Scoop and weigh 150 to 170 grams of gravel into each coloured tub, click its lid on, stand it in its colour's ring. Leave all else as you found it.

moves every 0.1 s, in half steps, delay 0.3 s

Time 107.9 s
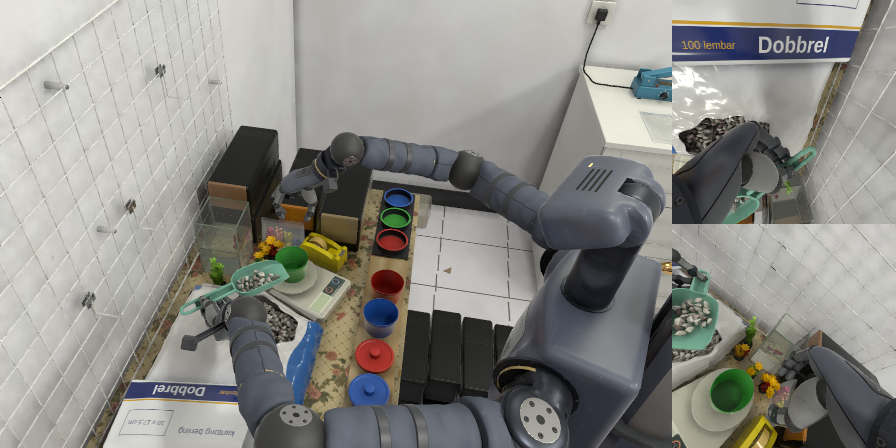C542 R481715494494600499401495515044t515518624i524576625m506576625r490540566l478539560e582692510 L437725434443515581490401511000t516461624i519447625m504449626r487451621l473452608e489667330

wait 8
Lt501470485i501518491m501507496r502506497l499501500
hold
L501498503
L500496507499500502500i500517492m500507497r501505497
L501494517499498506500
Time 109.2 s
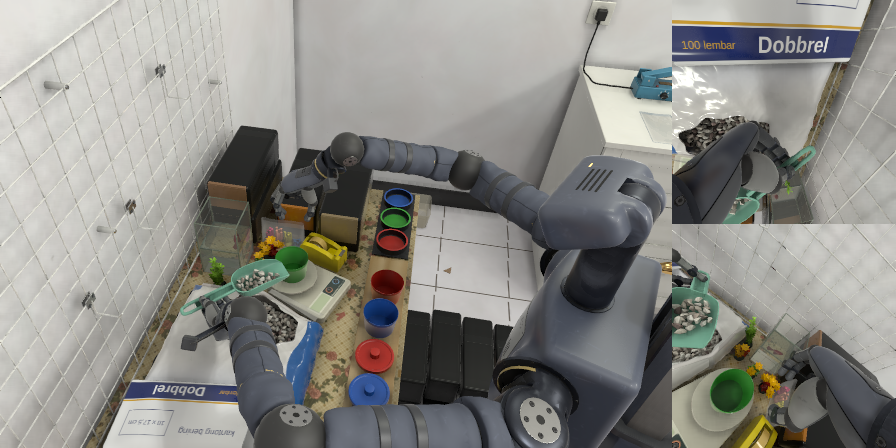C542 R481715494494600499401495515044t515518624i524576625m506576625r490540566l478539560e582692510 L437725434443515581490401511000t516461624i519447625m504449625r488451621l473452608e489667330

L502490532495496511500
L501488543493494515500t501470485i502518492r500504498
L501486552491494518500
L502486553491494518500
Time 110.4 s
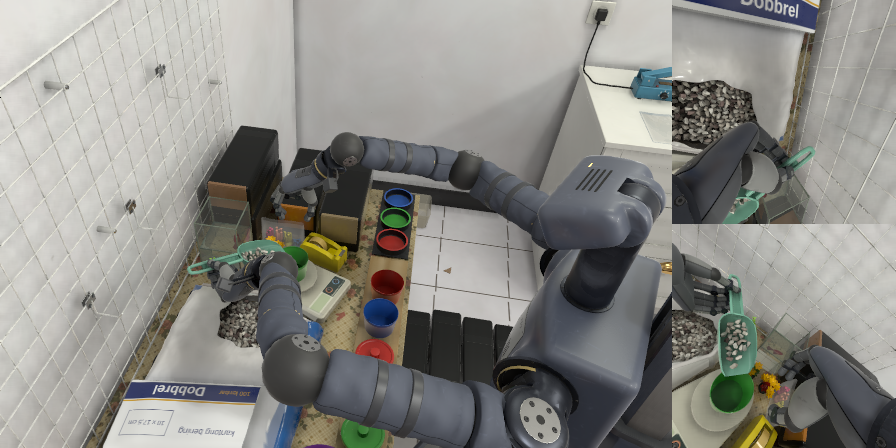C542 R481715494494600499401495515044t515518624i524576625m506576625r490540566l478539560e582692510 L438717453434508574520406528000t515461624i517447625m503449626r488451621l472452608e490662355

L515480509489500517500t501470485i502519491l501502500
L515482507493498515500
L511484505494498513500
L510488506494500510500i498516492
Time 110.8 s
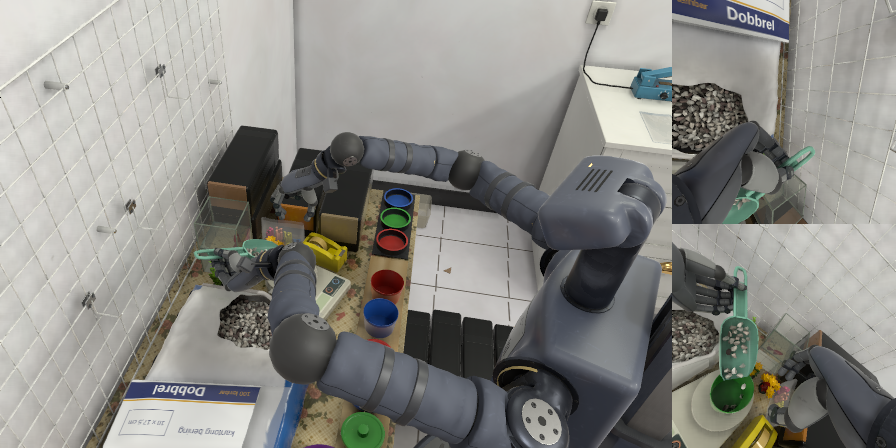C542 R481715494494600499401495515044t515518624i524576625m506576625r490540566l478539560e582692510 L442711456433503574539417539000t515461624i517447625m503449626r488451621l472452608e493658362

L510488506494500510500t499470485i497515493
L510488506494500510500
L512486507493500512500
L515484507493500512500i500518492r501503498
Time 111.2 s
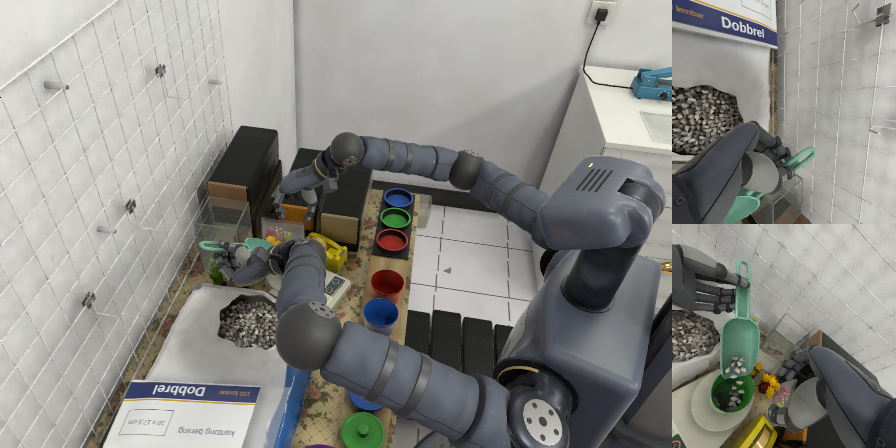C542 R481715494494600499401495515044t515518624i524576625m506576625r490540566l478539560e582692510 L444708457432501573545422543000t516461624i523447625m503449626r488451621l472452609e494656364

L516484508493500512500
L514484508493500512500
L510490506495500509500i498517492r500502499e500506507
L505494503497500505500e496512500
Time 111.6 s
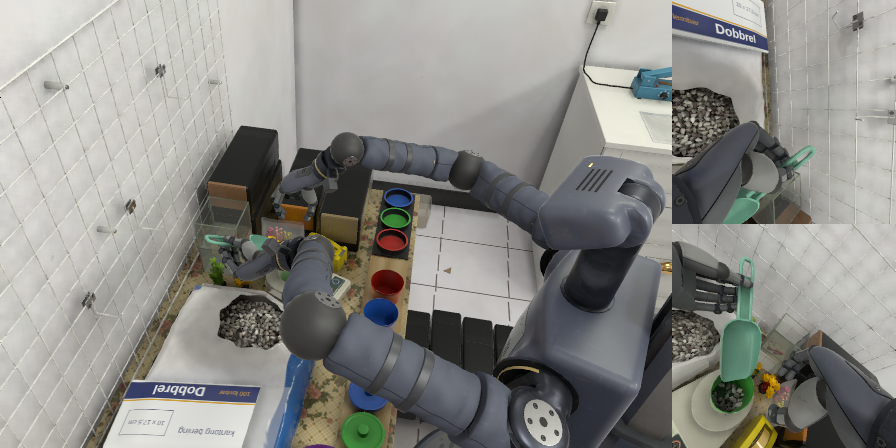C542 R481715494494600499401495515044t515518624i524576625m506576625r490540566l478539560e582692510 L447705459432499574552428547000t515461624i519447625m503449626r488451621l472453609e496655368

Li496515493m501507496l501502499e496510500
Li493511495
Li495513494
Lt500470486i499517492
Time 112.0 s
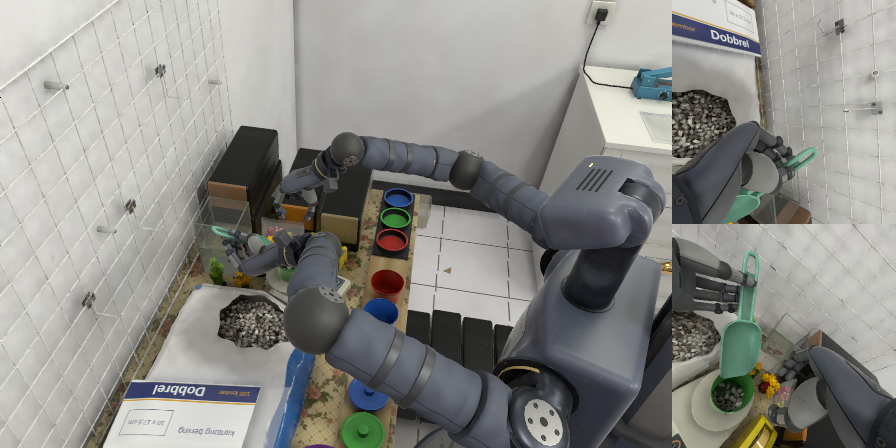C542 R481715494494600499401495515044t515518624i524576625m506576625r490540566l478539560e582692510 L449703460432498574556434550000t516462624i527448625m503449626r488450621l473452609e496655369

hold
hold
L492492497502504501500
L482486496501512503500l502502499
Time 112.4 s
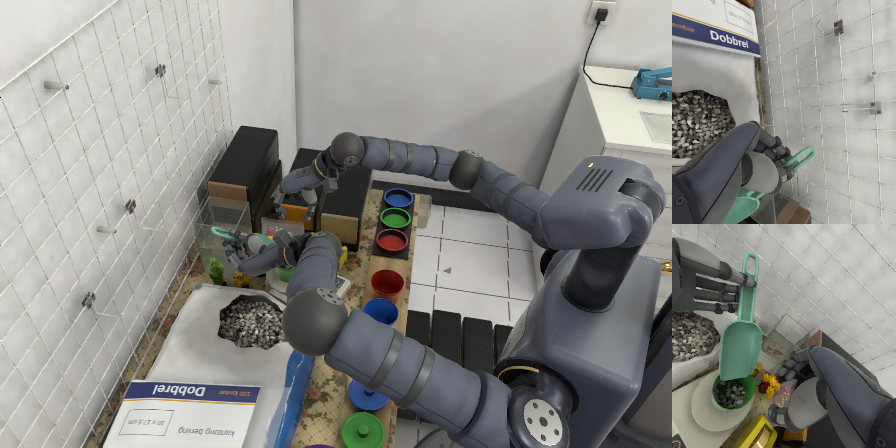C542 R481715494494600499401495515044t515518624i524576625m506576625r490540566l478539560e582692510 L449703460432498574556434550000t515461624i523447625m503449626r488450621l472452609e496655369

L464486490499524502500
L452490479499534502500
L445500468499542506500
L443512463497548508500e473540399
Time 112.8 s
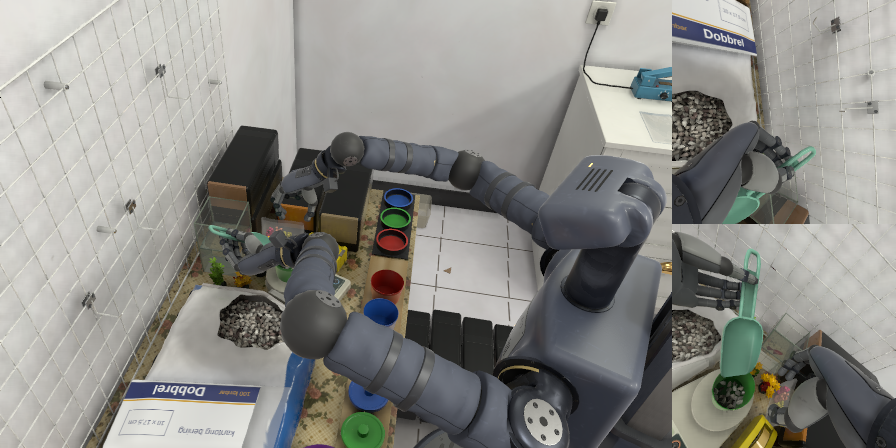C542 R481715494494600499401495515044t515518624i524576625m506576625r490540566l478539560e582692510 L447701460437497578560435546000t515461624i523447625m503449626r488450621l473452609e494655364

L444522461499550506500m501508496l503503498e473566399
L443526460499550506500e480574410
L441536462499548506500e487574433
L447544465500544504500e491568461
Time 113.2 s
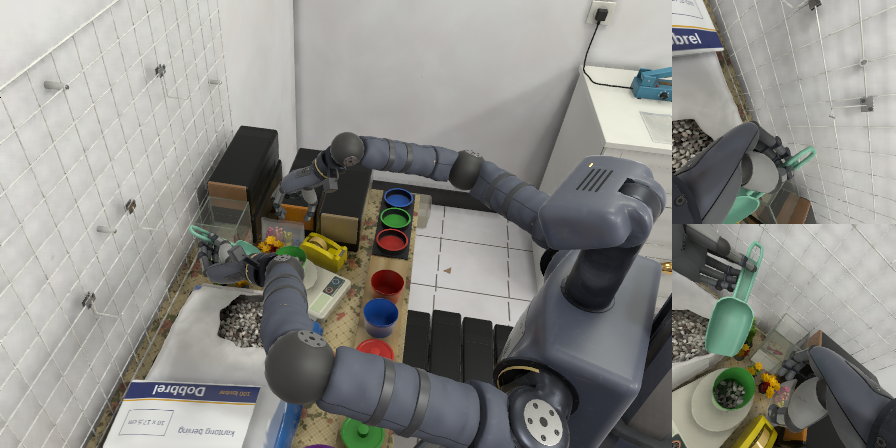C542 R481715494494600499401495515044t515518624i524576625m506576625r490540566l478539560e582692510 L436702454464496593574438526000t515461624i523447625m503449626r488450621l473452609e489662344

L465552473500532504500
L484556481500520507500
L504554490501510506500
L514548492502502504500
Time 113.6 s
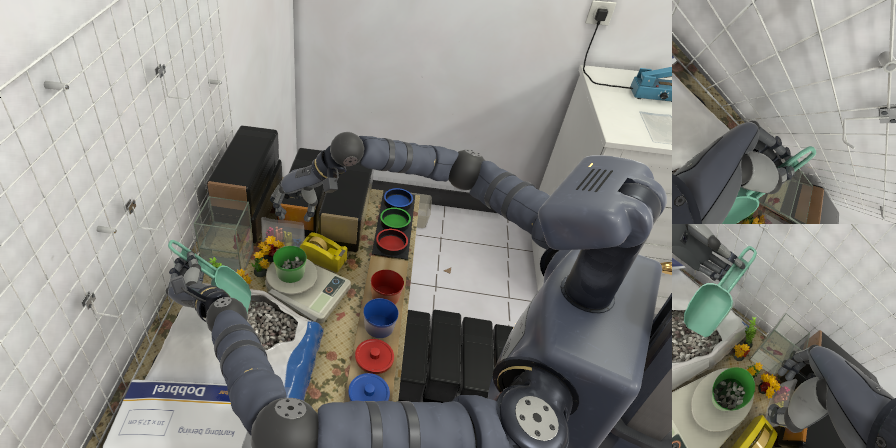C542 R481715494494600499401495515044t515518624i524576625m506576625r490540566l478539560e582692510 L426710447496496600580441501000t515461624i523447625m503449626r488450621l473452608e487677334

L520542494i497518492m502508496r500501500l501502499
L520540494499500497500
L518540494497500489500i497520491
L518540494494500482500
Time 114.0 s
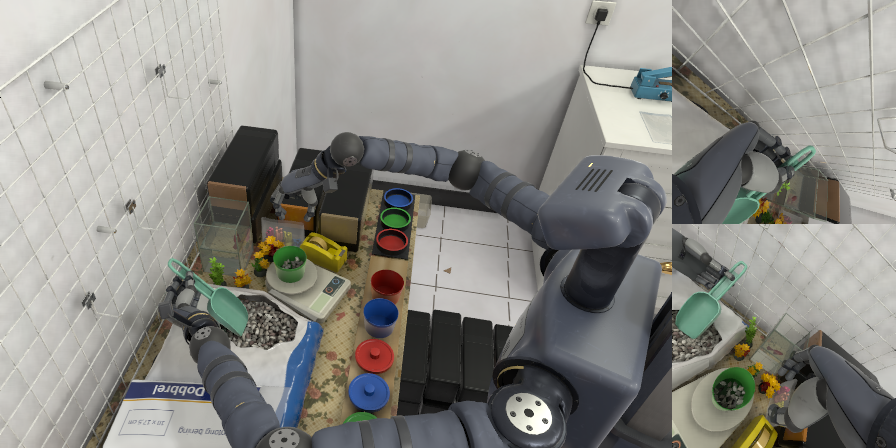C542 R481715494494600499401495515044t515518624i524576625m506576625r490540566l478539560e582692510 L426719445503495600582443495000t516461624i523446626m503449625r488451621l474453608e487687332

L522534495495500481500i498521490r500503499l499500500
L528524493498500485500e501496491
L534518490498500492500e505516477
L541510490498498496500e509530466
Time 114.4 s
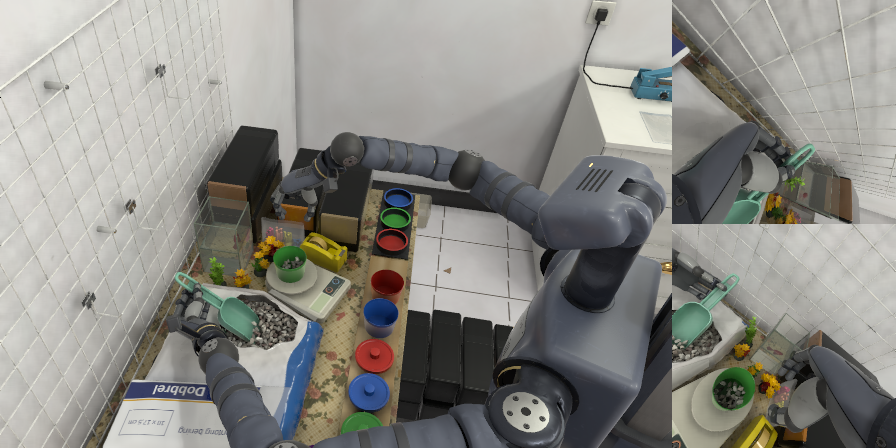C542 R481715494494600499401495515044t515518624i524576625m506576625r490540566l478539560e582692510 L430727443502497600578438496000t517461624i523445626m504449626r488451621l474454608e488690330

L543504487498496499500m500509495r501503499l500499501e514540459
L543504484498494499500e516546458
L534508483499492497500e514540469
L524516484498492492500
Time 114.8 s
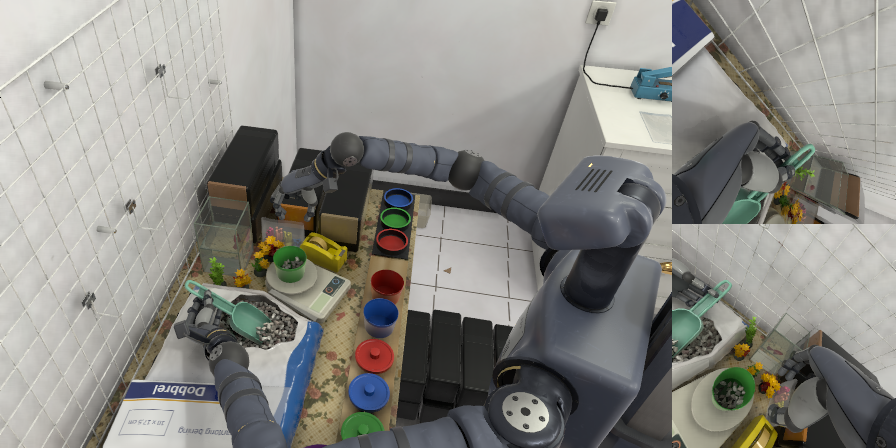C542 R481715494494600499401495515044t515518624i524576625m506576625r490540566l478539560e582692510 L436730442501497600573432498000t516461624i521446626m504449626r487452621l473454608e489692326

L515524488498492485500
L505528491498494480500
L501528494499498483500
L502524497498498485500
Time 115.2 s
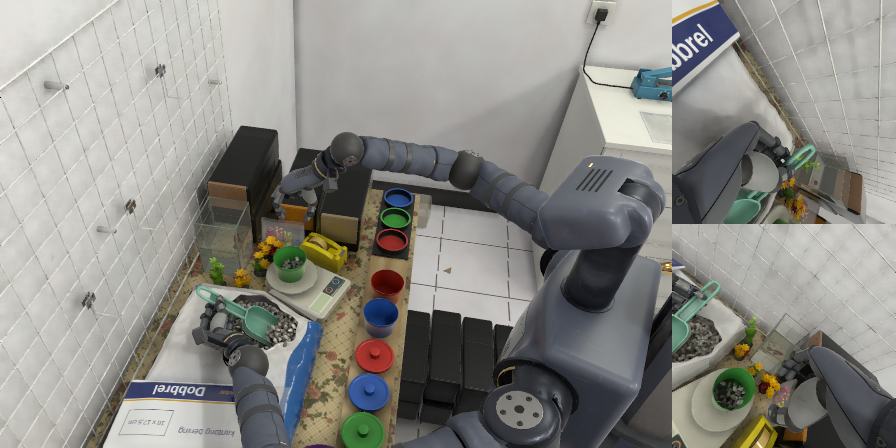C542 R481715494494600499401495515044t515518624i524576625m506576625r490540566l478539560e582692510 L442731438495498600571430503000t516461624i521446626m503449625r488452621l473453609e491698320

L501518498497498486500
L494514501500500486500
L487510502499500483500
L477508500501498479500t498471486r501505498
